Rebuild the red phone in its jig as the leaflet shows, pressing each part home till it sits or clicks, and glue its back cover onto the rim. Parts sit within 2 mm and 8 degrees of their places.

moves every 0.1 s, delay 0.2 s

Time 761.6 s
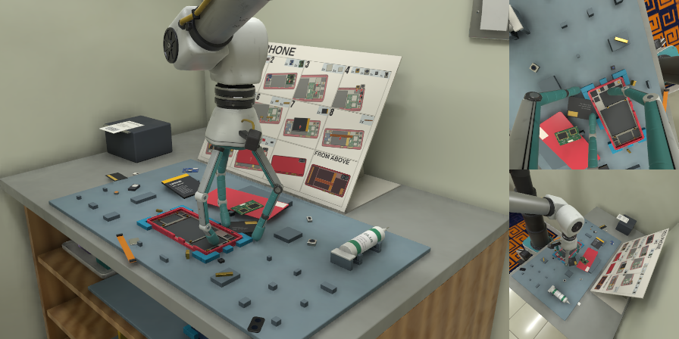C520 R493597436496600494401497515063t500461700i531519699m465515699e516478363

R501502503499495501500
R502502503498497501500m496490500
R503502503t500501500m495492500
R504503504m496493500
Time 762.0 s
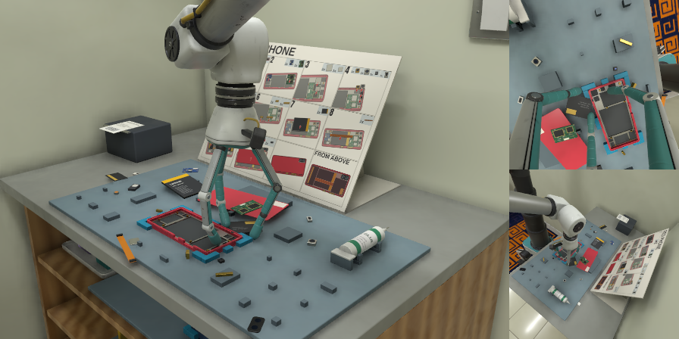C520 R493597437495600493400495506059t500465700i532518699m466512699e516478364

R504503504499501500500t500499500m495494500
R504504504499501500500m495496500
R504505503t500497500m495497500
R503506502501501499500m494498501
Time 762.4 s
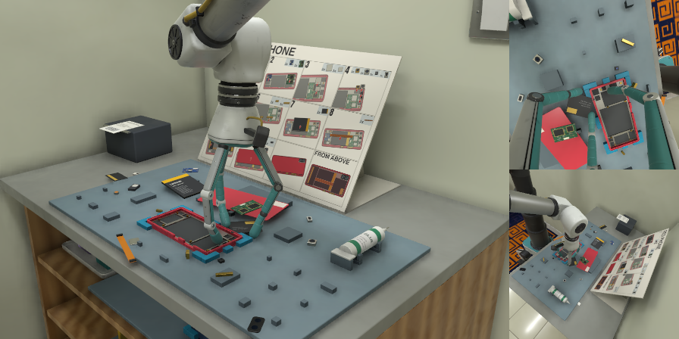C520 R493597437494599492400494505057t500466699i532518699m468512699e516478366

R502506502503500498500t500495500m494498501
R501507501503500497500t500494501m493499502
R501507501502500498500t500493502
Rt500492502m492500502
